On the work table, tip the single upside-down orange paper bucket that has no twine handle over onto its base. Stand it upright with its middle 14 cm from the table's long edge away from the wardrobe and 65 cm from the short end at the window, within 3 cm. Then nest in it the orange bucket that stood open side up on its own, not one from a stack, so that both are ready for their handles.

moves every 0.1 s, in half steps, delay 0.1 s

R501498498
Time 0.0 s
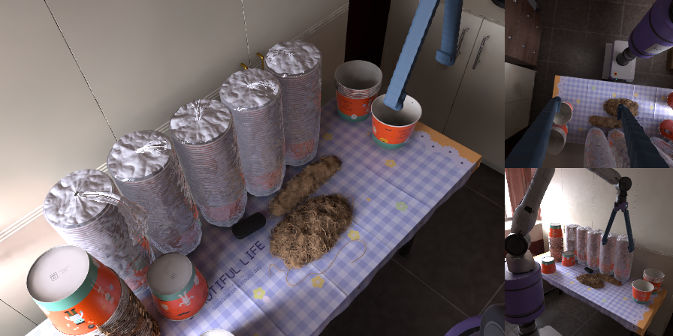C551 R584684459500600500426500432190e586538358

R492502493498502503500
R480512483494506506500
R456528469487510511500
R430544453480516518500
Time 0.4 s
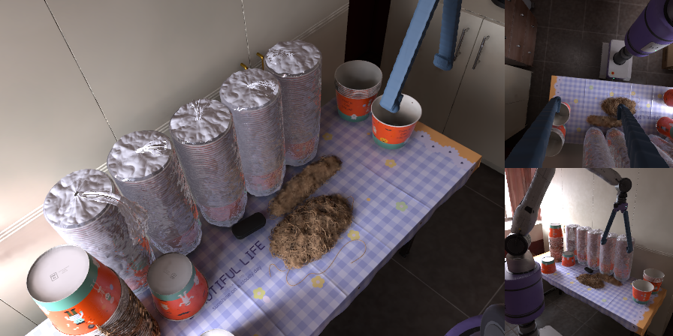C551 R581686456497600497425496435190e586538359

R412554444475522522500
R405556438471524525500
R398558436468524525500
R398558436467524524500
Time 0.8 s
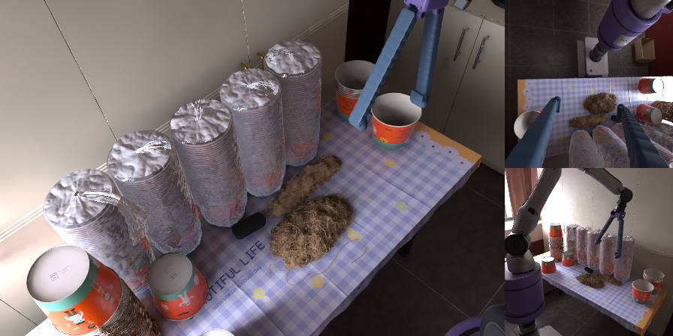C551 R561698444481596480418473450190e585543368

R398556436467524524500
R399554434466526526496
R399554434464526525500
R398552436464526525493
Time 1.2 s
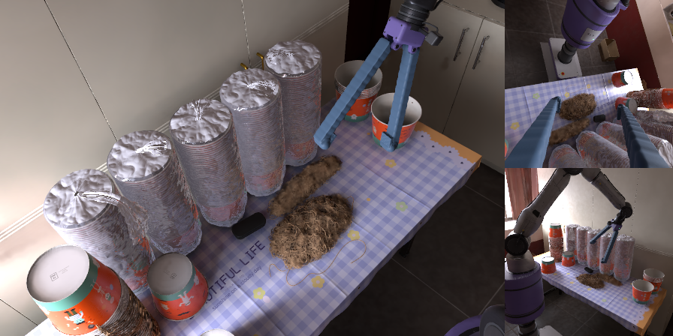C551 R540710430462585463416451475186e583553382

R395552434462528524500
R396550437461528521495
R396548437461528521500
R394546436461528521495
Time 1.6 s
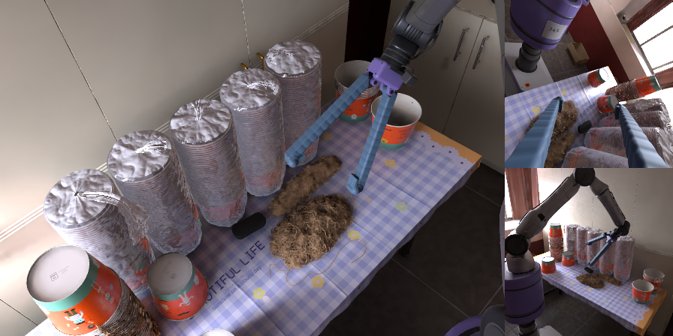C551 R517722417443566451422437506177e582567398

R396546437460528520500
R396548437459530517496
R395546439458532515500
R397544438458532515495
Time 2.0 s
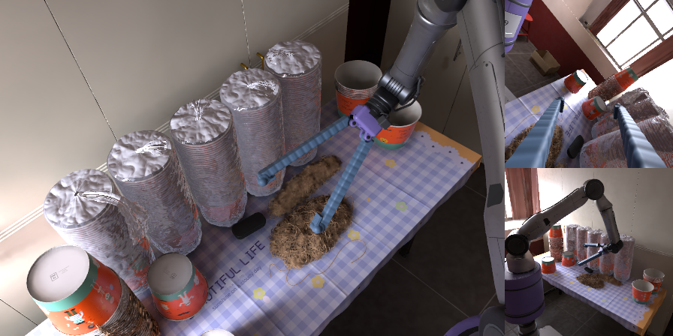C551 R495733403426542447435436540168e577586413

R402544441459532513500
R405544445461532511500
R407542446462532509500
R410540448462532509500
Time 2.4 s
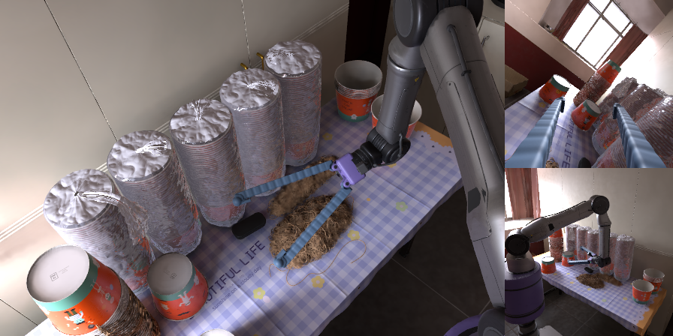C551 R474742391413521455451449571163e568609425

R414542453461532507500
R418542455460532504497
R422540460460534504500
R423542465460536504500
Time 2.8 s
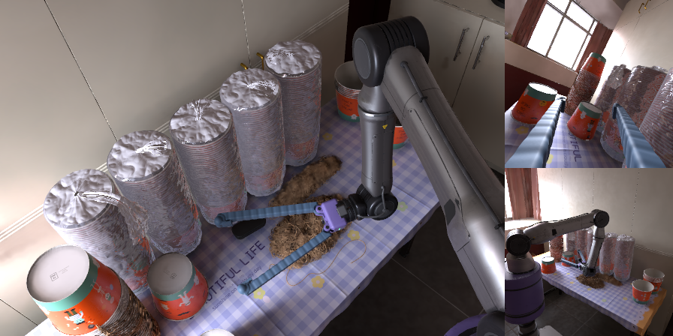C551 R453753380403505475474475593160e548642430

R429544474463536503500
R436544482468536502500
R454534491477530503500
R473522495487520502500
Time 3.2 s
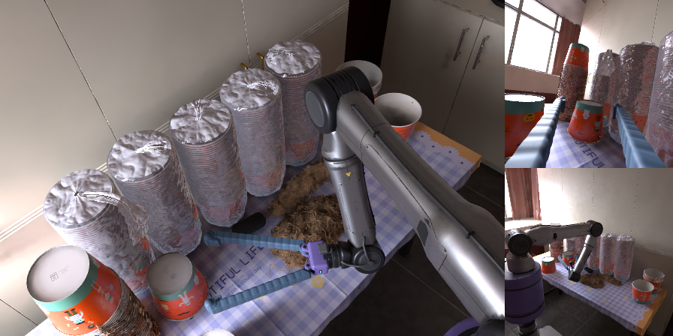C551 R441761376400501495495496600160e529660425

R488508500495512501500
R497500498497506501500
hold
hold
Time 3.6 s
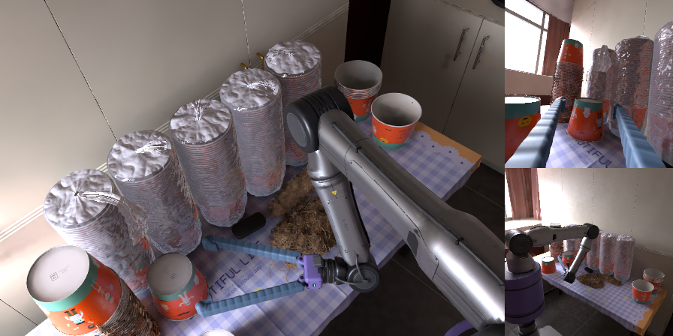C551 R438763376400500502502500600160e518668420

R501498498
hold
R503496499
hold
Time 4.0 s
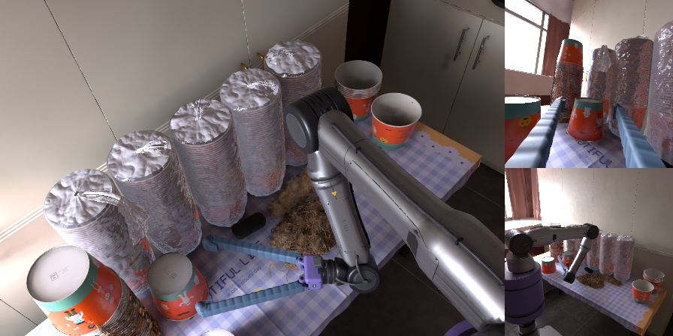C551 R438764376400500502502500600160e518669420

R501496498
hold
R501496498
R501496498500500500496
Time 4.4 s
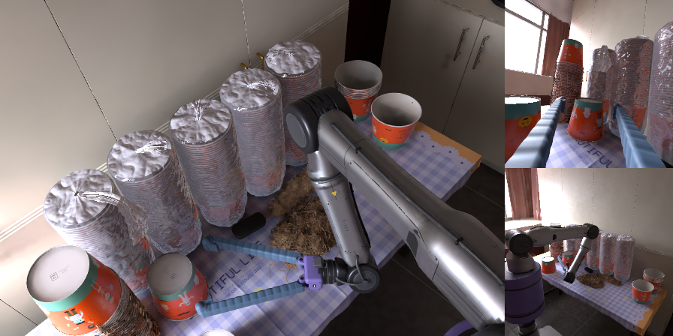C551 R438763375400500502502500600160e518669420

R491498499
R477504500500500500494
R451512500
R418520500
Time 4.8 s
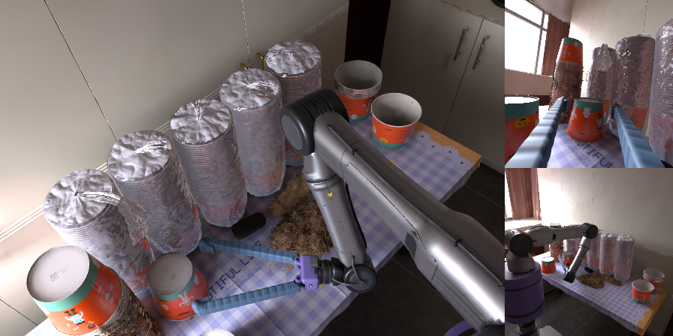C551 R435765376400500502502500600150e515668418

R411520500
R427516500
R454508503
R472502500
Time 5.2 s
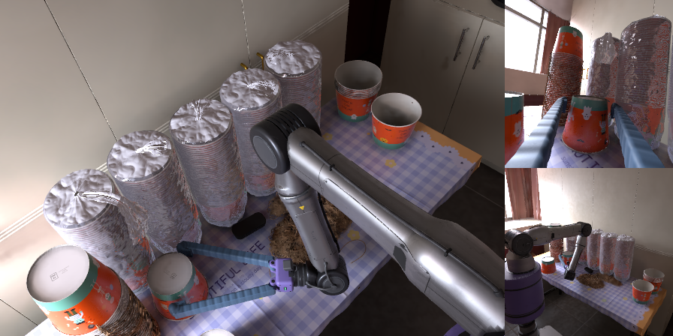C551 R418769376400499501501500600150e499669407

R489498498
R498498499
hold
R501496498500500500493
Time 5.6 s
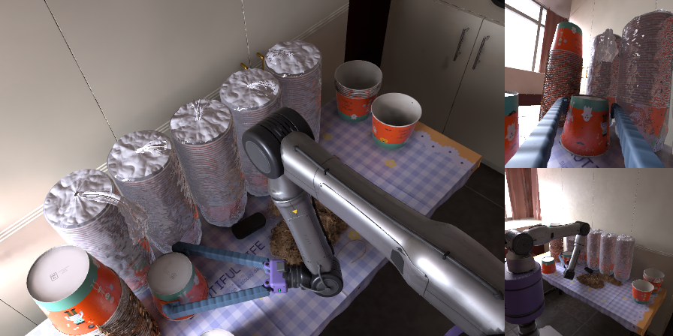C551 R415770376400500502502500600150e495668404

hold
hold
hold
R503496499502502501477
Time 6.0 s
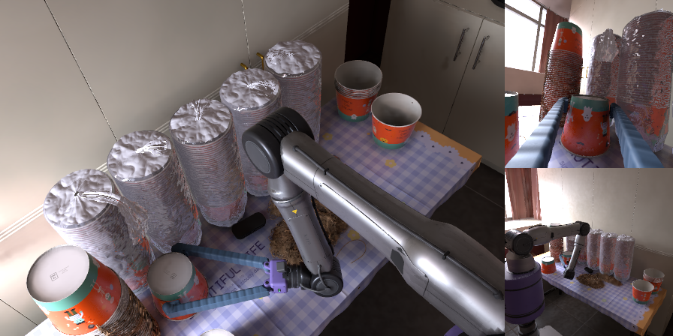C551 R415770376400500502502500600143e495668404

hold
R500498500500500500500
hold
hold
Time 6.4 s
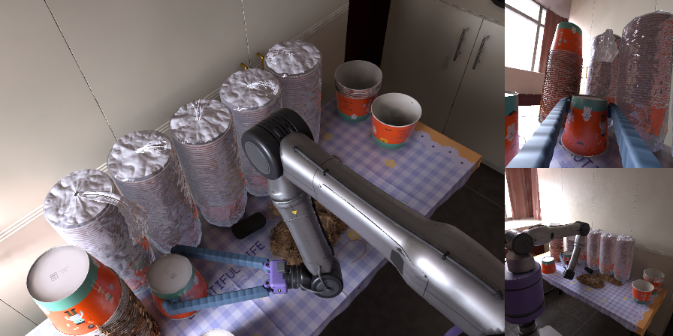C551 R415770376400500502502500600128e495669404

hold
hold
R501496498
R507490497495500501500
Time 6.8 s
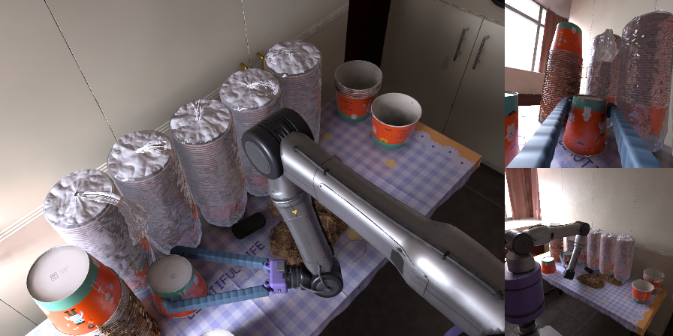C551 R415770376400500502502500600123e495669404

R514480499484498504500
R529464501466496505500
R545450504449494507500
R555446503438492509500
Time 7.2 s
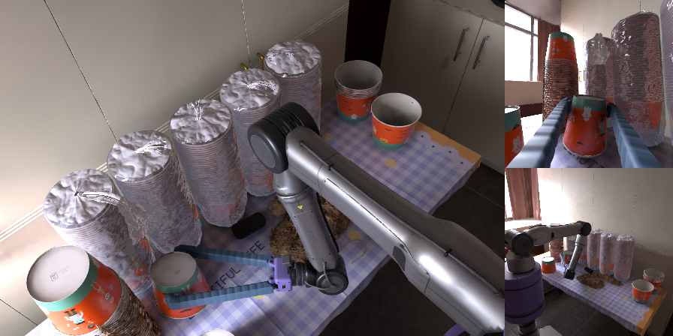C551 R420765376400498501501518598122e498667407

R560452506435492510500
R563462508434494509500
R566470507432494508500
R565480504433494506500
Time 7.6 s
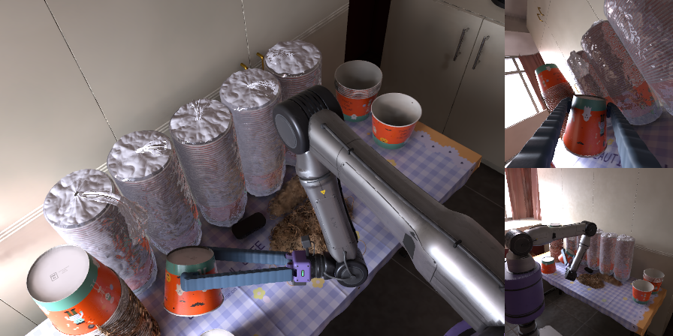C551 R433756378400493500496563578122e512665416

R563490503433494506500
R563498501434496505500
R564504499432498503500
R563508496433498502500
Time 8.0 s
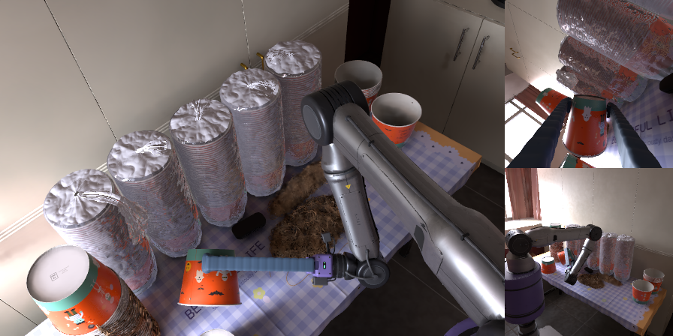C551 R446755379400491503493592537122e527669424

R562514493433498502500
R562518493433498502500
R562522491433500502500
R558522489433500502500
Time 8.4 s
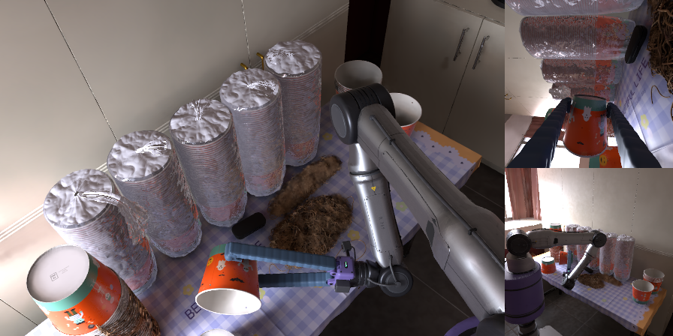C551 R460758378401493508492599487122e544677430

R556526485434500500500
R553526485434500500500
R550528483433500502500
R544530482432500503500
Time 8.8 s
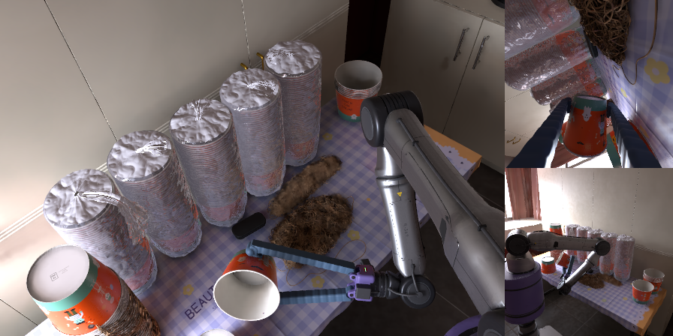C551 R471764375401497512491581441122e562686434

R541534483432500503500
R536534482433498506500
R533536485435498507500
R523538488437498508500
